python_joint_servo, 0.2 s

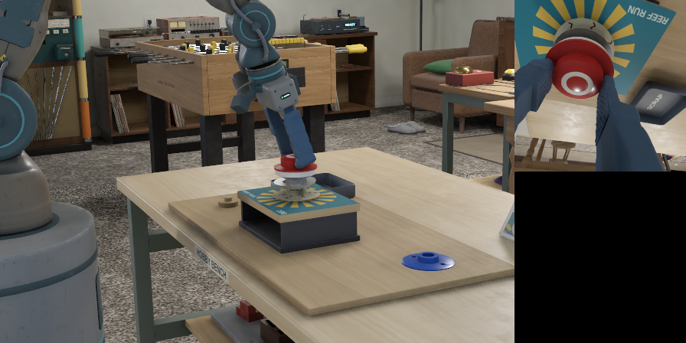R joints 1 16 123 12 23 -11, 534 13 154, 31 8 -95, -1 100 8, 51. Torso joints 145. Camera -70 -1352 460, 36 91 -22, 93 -37 -4
arm.servo_j([0.014, 0.283, 2.150, 0.210, 0.400, -0.188])
arm.gripper.move(0.051)
torso.move(0.145)

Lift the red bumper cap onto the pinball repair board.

arm.servo_j([0.013, 0.284, 2.149, 0.208, 0.401, -0.184])
arm.gripper.move(0.041)
